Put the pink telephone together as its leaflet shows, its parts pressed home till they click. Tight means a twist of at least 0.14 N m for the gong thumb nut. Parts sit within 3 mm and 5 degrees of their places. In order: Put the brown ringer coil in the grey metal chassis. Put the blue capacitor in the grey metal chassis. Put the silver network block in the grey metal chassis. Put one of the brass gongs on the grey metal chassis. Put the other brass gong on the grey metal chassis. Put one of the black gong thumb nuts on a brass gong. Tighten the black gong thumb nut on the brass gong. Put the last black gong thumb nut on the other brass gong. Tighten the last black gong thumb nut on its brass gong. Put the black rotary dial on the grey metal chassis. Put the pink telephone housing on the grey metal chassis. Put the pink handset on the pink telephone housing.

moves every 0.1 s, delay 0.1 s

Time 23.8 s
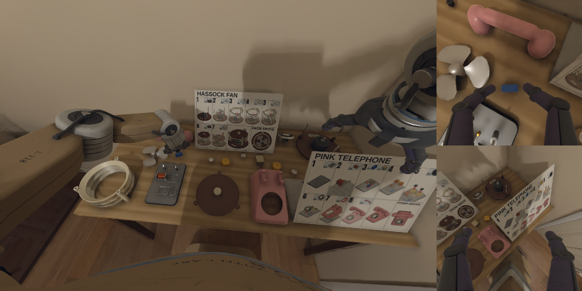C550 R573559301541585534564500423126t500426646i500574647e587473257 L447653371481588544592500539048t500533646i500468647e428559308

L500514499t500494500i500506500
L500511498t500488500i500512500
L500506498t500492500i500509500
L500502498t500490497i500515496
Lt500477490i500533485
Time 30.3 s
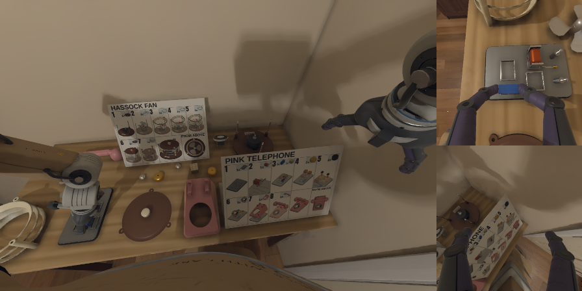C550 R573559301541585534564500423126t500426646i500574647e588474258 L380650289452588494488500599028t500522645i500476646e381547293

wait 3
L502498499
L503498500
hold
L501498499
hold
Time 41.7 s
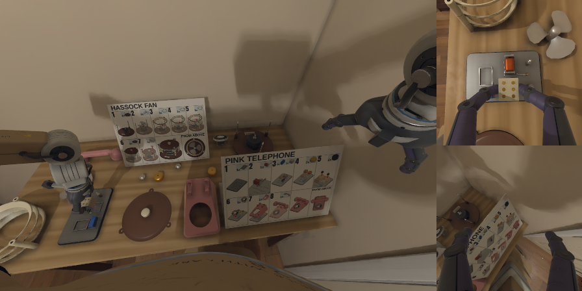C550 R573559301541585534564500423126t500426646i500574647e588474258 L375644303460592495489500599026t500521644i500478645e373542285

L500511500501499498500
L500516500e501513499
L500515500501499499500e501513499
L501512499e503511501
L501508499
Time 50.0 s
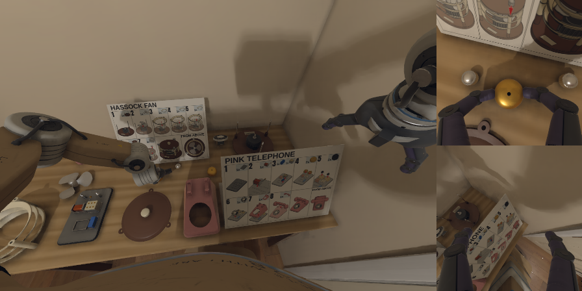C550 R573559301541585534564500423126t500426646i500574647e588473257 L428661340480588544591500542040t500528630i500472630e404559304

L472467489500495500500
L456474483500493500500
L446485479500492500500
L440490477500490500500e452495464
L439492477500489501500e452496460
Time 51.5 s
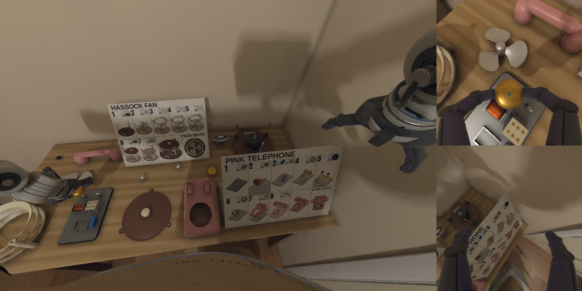C550 R574559302541585534564500423126t500426646i500574647e588474258 L358647315465588534569500572040t500528630i500472630e360544260

hold
L501500500
hold
hold
hold
hold
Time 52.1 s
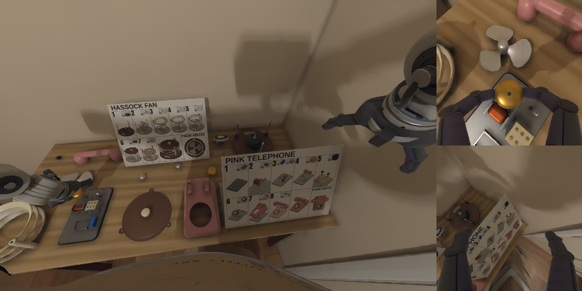C550 R574559302541585534564500423126t500426646i500574647e588474258 L357650315465588533569500573040t500528630i500472630e360545261

hold
L502498499
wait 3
L501505500
L501512500
L501513500
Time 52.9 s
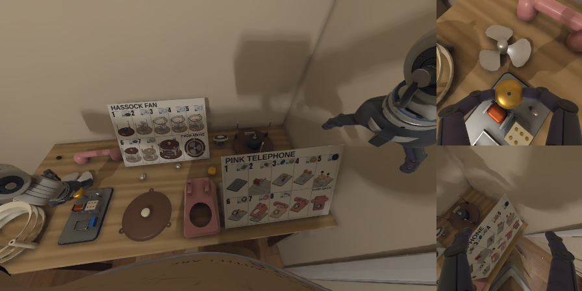C550 R573559302541585534564500423126t500426646i500574647e588474258 L358651315465588533569500573040t500528630i500472630e361545262

L501511499
L501508498
L501506499t500491496i500512497
L501505499
L501505499
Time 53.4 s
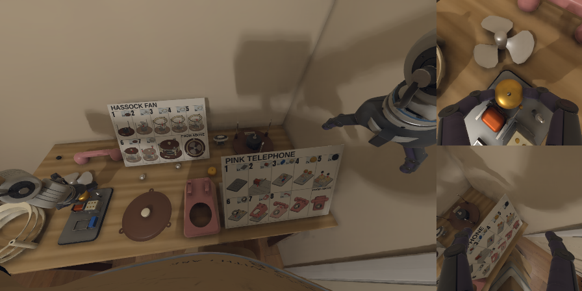C550 R574559301541585534564500423126t500426646i500574647e588474258 L358657315465588533569500573040t500528630i500472630e362548265

L501505499
L500505499
hold
hold
hold
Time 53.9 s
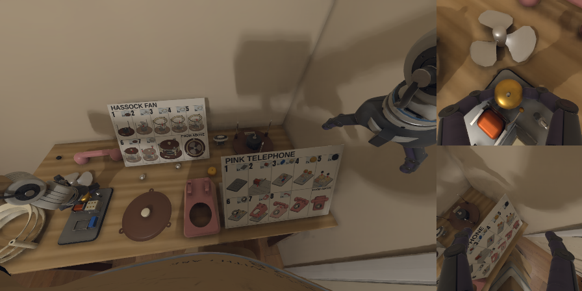C550 R573559301541585534564500423126t500426646i500574647e588474258 L358660315465588533569500573040t500528630i500471630e363550267

Lt500494497i500510497
L501498499t500498499i500504499
L501497499t500501500i500499500
Lt500503500i500497500
Lt500504500i500496501
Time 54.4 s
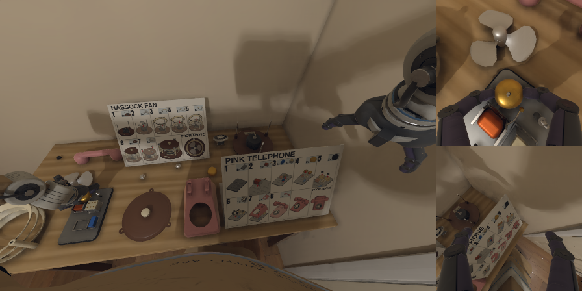C550 R573559302541585534564500423126t500426646i500574647e588474258 L358660315465588533569500573042t500529630i500470631e363549267

hold
Lt500502501i500499501
L501497499
L501488499
L503477499500501500500
L513468502500504500500
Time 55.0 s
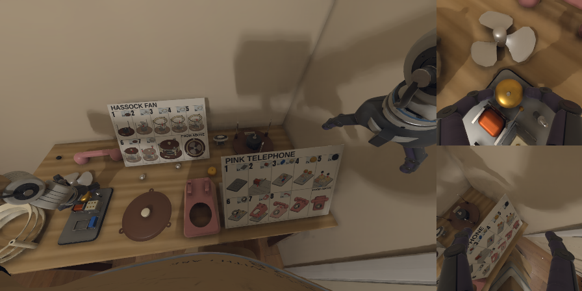C550 R573559301541585534564500423126t500426646i500574647e588474258 L358658315465588533569500573049t500533631i500467632e363549266

L526466505499506500500
L543474510499508500500
L555484513499510500500
L561492515499512499500
L563495514499514499500
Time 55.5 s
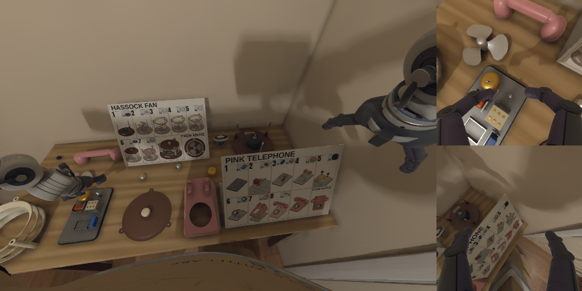C550 R574559302541585534564500423126t500426646i500574647e588474258 L374645319469588537577500564049t500533631i500468632e362545267

L564496514499515499500
L564496514498516500500
L563496514498516500500
L564496514498516499500
L563496514498517499500e538502536
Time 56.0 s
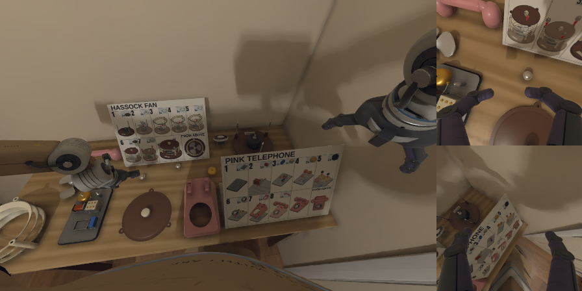C550 R573559301541585534564500423126t500426646i500574647e588474258 L406644327481589541591500541049t500533631i500468632e375549286

L562496514499517499500
L562496514499517500500
L562496513498517500500
L563495514498516500500
L561496514499515499500
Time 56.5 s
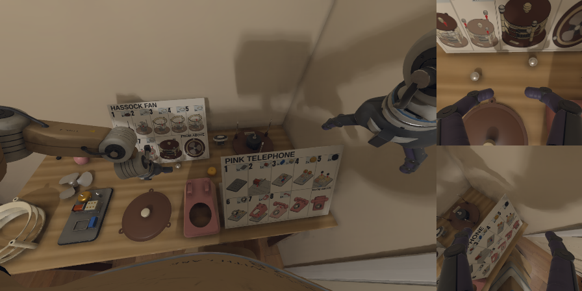C550 R573559301541585534564500423126t500426646i500574647e587474258 L439643334494591542599501512049t500533631i500468632e396551302

L563496514499516499500
L561496513499515500500
L561495514499513500500
L555496513499511500500
L550497511499509499500
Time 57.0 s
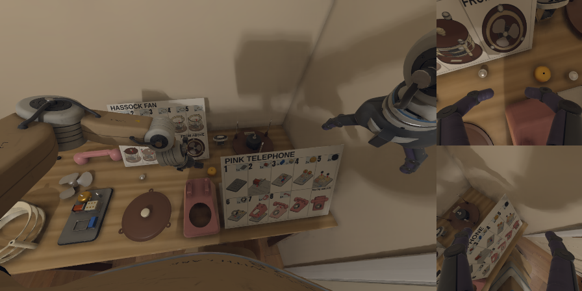C550 R573559301541585534564500423126t500426646i500574647e587474258 L470642342505592540599501486049t500533631i500468632e419552310

L543498509500507499500
L534502507500505499500
L526506505500504500500
L514509503501503500500
L505509501
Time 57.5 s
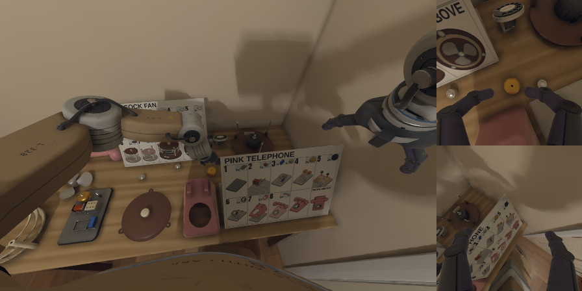C550 R573559301541585534564500423126t500426646i500574647e587473258 L491643347510592537597500474049t500533631i500468632e437553310

L500505500
hold
hold
hold
L499499498
L499501498
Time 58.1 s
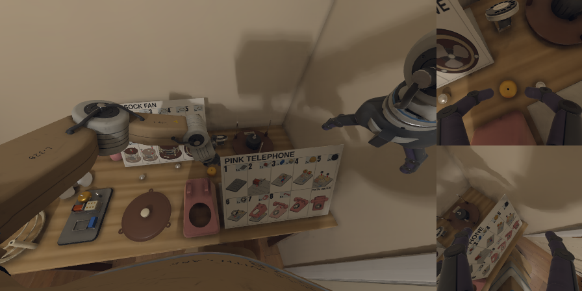C550 R573559301541585534564500423126t500426646i500574647e587474258 L493645347510592538596501473049t500533631i500468632e439555309

L497509499
L496518499
L497527499
L498530499
L499527499500500499500
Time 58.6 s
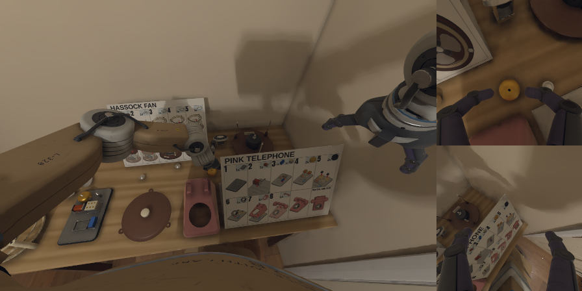C550 R573559301541585534564500423126t500426646i500574647e587474258 L492655347510592538596501473049t500533631i500468632e440559308

L499522499t500496499i500505499
L500516498
L499510499
L499504499t500497500i500501499
Lt500495499i500505498
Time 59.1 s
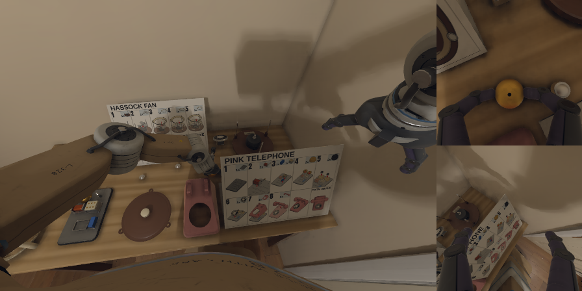C550 R573559301541585534564500423126t500426646i500574647e587474258 L492664348511592537596500473042t500530630i500471631e443566304

Lt500492498i500510496
Lt500491497i500514495
L498498499
L497489498
L494480497
L480476495500498500500
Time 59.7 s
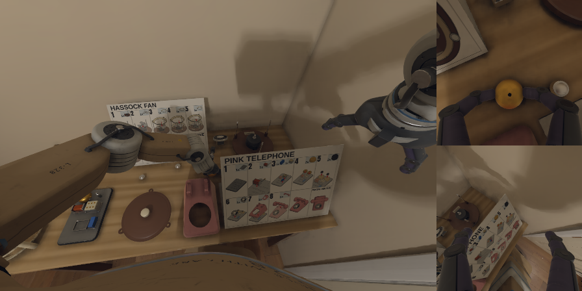C550 R573559301541585534564500423126t500426646i500574647e587474258 L491662347511592538596500473040t500528630i500472630e442565305

L464478492500496500500
L450481495500494500500
L442482498500493500500
L439483494499491500500
L442484485499491500500
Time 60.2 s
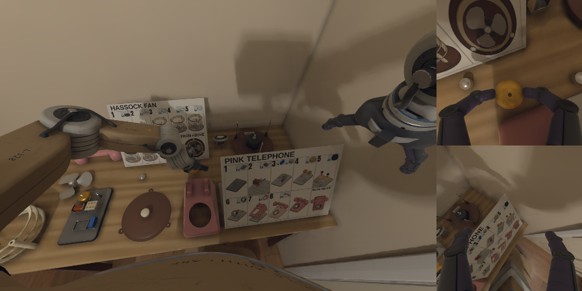C550 R573559301541585534564500423126t500426646i500574647e587474258 L470652345508592539598500482040t500528630i500472630e422557309

L446485472499491501500
L453486460500492501500
L461488452500494501500
L465489448500494500500
L467489447499494500500e473494487
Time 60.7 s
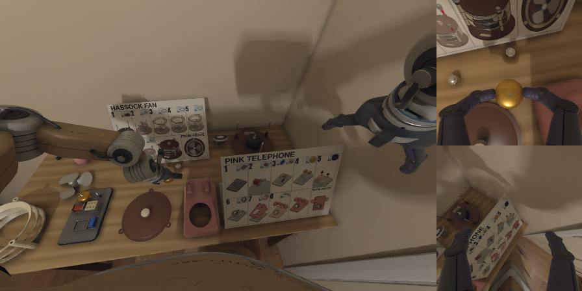C550 R573559301541585534564500423126t500426646i500574647e588474258 L445645328502592540600500495039t500528630i500472630e398552303

L468490449499495501500
L469490455499496501500
L472493462499497501500
L476499472500497501500
L482504481
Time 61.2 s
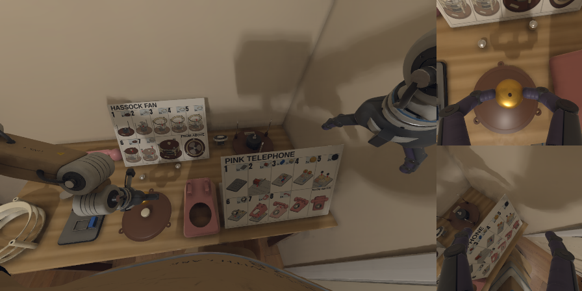C550 R573559301541585534564500423126t500426646i500574647e588474258 L429641305500592539600499503039t500528630i500472630e384551295

L490504490t500491496i500512497
hold
L500499498
hold
hold
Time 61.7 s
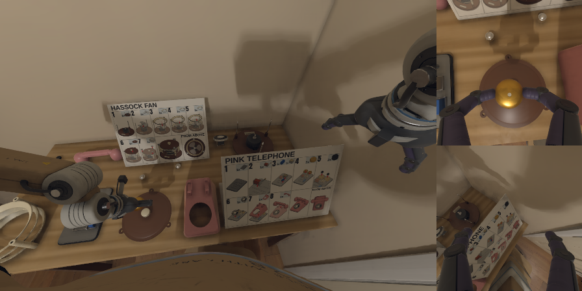C550 R573559301541585534564500423126t500426646i500574647e588474258 L425642302499592539600500504040t500528630i500472631e378553289

hold
B498503497
B496508493
B492513488
B489519482
B486525477
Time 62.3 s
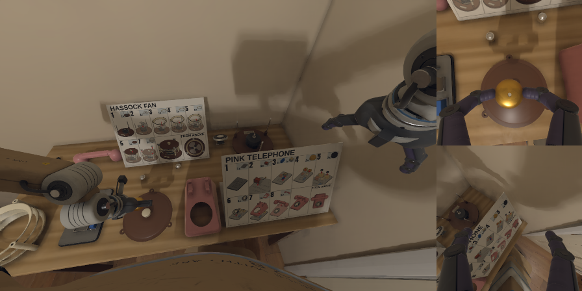C550 R573559301540585534564500423126t500426646i500574647e587474257 L425642301498592539600500504039t500528630i500472631e377553288

B483531472
B481535468
B479539464
B476543461
B474546458
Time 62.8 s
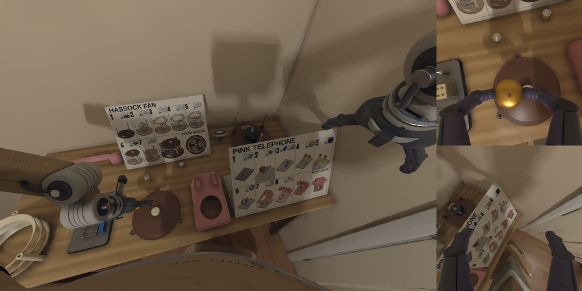C550 R573559301541585534564500423126t500426646i500574647e587474258 L425642302498592539600500504039t500528630i500472631e378553289

B473550455
B472552452
B472553452
B472553452
B471555451
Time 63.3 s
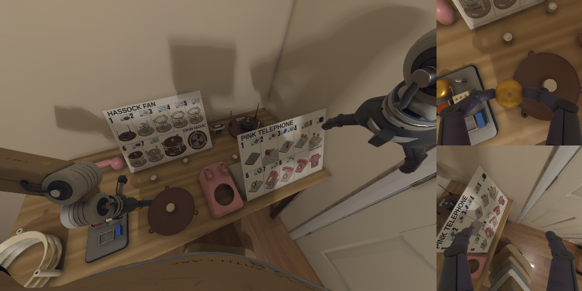C550 R573559302541585534564500423126t500426646i500574647e588474258 L425642302499592539600500504040t500528630i500472631e378553289

B471554451
B472552453
B473550455
B475546458
B477544460
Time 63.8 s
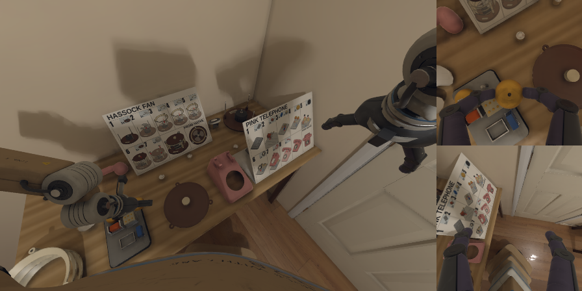C550 R573559302541585534564500423126t500426646i500574647e588474259 L425643302499592539600500504040t500528630i500472631e378553289

B478541463
B480536467
B483531472
B486525477
B489520482
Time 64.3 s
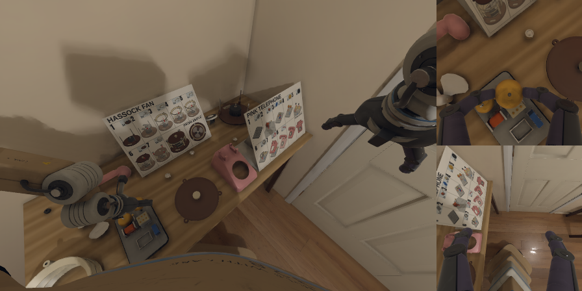C550 R574559302541585534564500423126t500426646i500574647e588474258 L425643302499592539600500504040t500528630i500472631e379553289

B492514487
B495508492
hold
hold
hold
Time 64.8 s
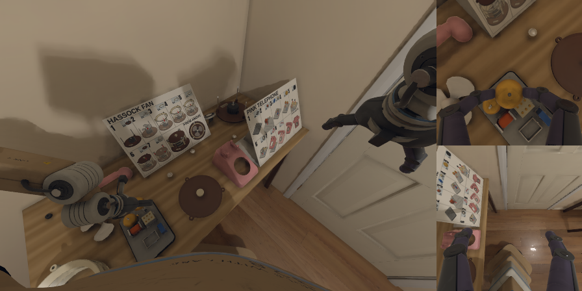C550 R574559302541585534564500423126t500426646i500574647e588474258 L426643302499592539600500504040t500528630i500472631e379553289

hold
hold
hold
hold
hold
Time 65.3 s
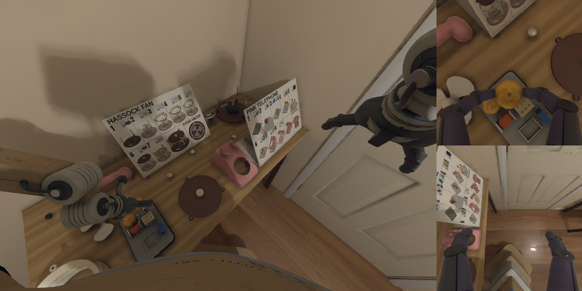C550 R573559301541585534564500423126t500426646i500574647e588474258 L425642302499592539600500504040t500528630i500472631e378553289

L504507504
L507516509500501500500
L507518507
L504513502
L502505499
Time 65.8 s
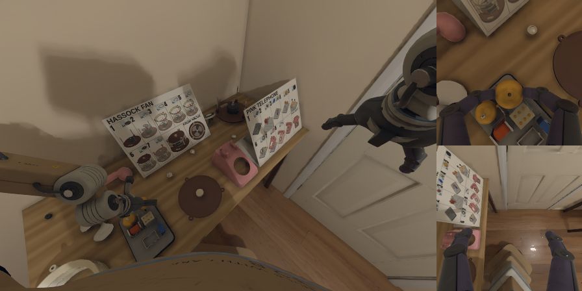C550 R573559301541585534564500423126t500426646i500574647e588474258 L427649304499592539600500503040t500528630i500472631e378556288

hold
hold
hold
L498505496
L495512493500499500500
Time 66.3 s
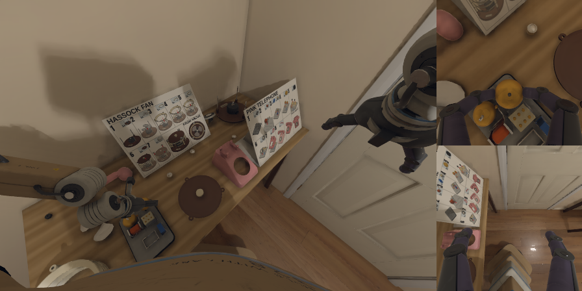C550 R573559301541585534564500423126t500426646i500574647e588474258 L427650304499592539600500503040t500528630i500472631e378557287

L494514492
L497511495
L499509498
L500506499
L500505499
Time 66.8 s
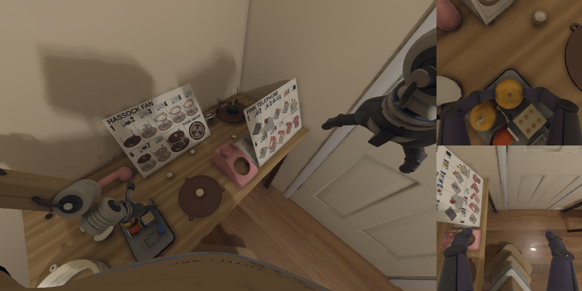C550 R573559302541585534564500423126t500426646i500574647e588474258 L425657302498592539600500504040t500528630i500472631e375560282

L501506499
L501505499
L501505499
hold
hold
